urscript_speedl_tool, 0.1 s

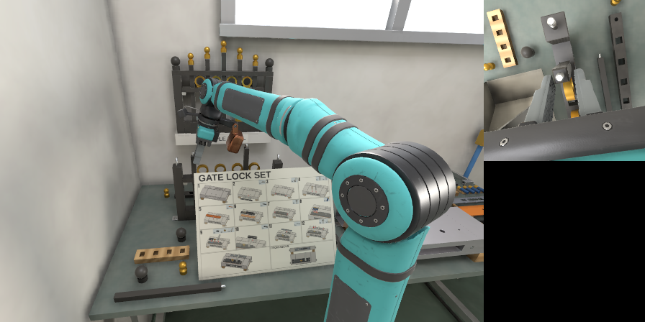R -141 365 753, -30 95 -4, -15 0 99, 25. Base. Camera 615, 1 44 90, 100 -3 0

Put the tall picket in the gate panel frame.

speedl(in_tool([0.000, 0.001, -0.097, 0.00, 0.00, 0.00]), a=5)
rq_move(184)
set_base([0.000, 0.000, 0.00])
